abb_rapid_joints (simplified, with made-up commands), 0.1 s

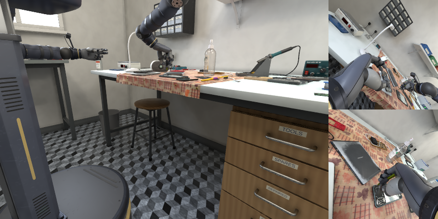R joints 69 25 -99 89 29 -94 118, 586 -164 819, 11 -12 -99, 70 -69 17, 2, tips 13 38 124, 25 57 126, 6 53 125, -10 42 59, -21 41 53. L joints -17 27 7 103 120 -36 -3, 471 229 904, 29 -96 0, -96 -29 0, 35, tips 15 -22 124, 24 -72 125, 6 -72 125, -10 -40 66, -22 -39 59. Torso joints 703. Base. Camera -283 -670 856, 82 49 -29, 52 -86 0
T_ROB_R: MoveAbsJ [69.4,24.8,-99.2,89.3,28.9,-94.4,118.2], v10, fine, tool0;
T_ROB_R: g_MoveTo 2.1;
T_ROB_R: Set_thumb [13.3,37.7,123.7];
T_ROB_R: Set_index [24.5,56.9,126.0];
T_ROB_R: Set_middle [6.0,52.7,124.6];
T_ROB_R: Set_ring [-9.6,41.6,58.6];
T_ROB_R: Set_little [-21.0,40.7,53.5];
T_ROB_L: MoveAbsJ [-16.6,26.6,6.9,103.2,119.8,-36.2,-3.0], v10, fine, tool0;
T_ROB_L: g_MoveTo 34.9;
T_ROB_L: Set_thumb [15.4,-22.1,124.1];
T_ROB_L: Set_index [23.6,-72.0,125.2];
T_ROB_L: Set_middle [6.0,-71.9,125.3];
T_ROB_L: Set_ring [-9.7,-39.9,65.7];
T_ROB_L: Set_little [-21.6,-38.5,59.3];
Set_torso [703.3];
Set_base [0.0,0.0,0.0];

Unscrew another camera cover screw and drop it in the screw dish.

T_ROB_R: MoveAbsJ [69.2,24.8,-99.2,89.0,28.9,-94.1,118.2], v20, fine, tool0;
T_ROB_R: g_MoveTo 0.0;
T_ROB_R: Set_thumb [15.3,42.8,122.7];
T_ROB_R: Set_index [22.5,51.0,123.3];
T_ROB_R: Set_middle [6.0,52.8,124.5];
T_ROB_R: Set_ring [-10.5,42.3,58.2];
T_ROB_R: Set_little [-20.5,41.0,52.6];
T_ROB_L: MoveAbsJ [-16.5,26.6,6.9,103.1,119.8,-36.2,-3.0], v10, fine, tool0;
T_ROB_L: g_MoveTo 34.6;
T_ROB_L: Set_thumb [15.6,-22.1,124.4];
T_ROB_L: Set_index [23.6,-71.5,125.2];
T_ROB_L: Set_middle [6.0,-72.0,125.3];
T_ROB_L: Set_ring [-9.8,-39.9,65.7];
T_ROB_L: Set_little [-21.4,-39.0,58.7];
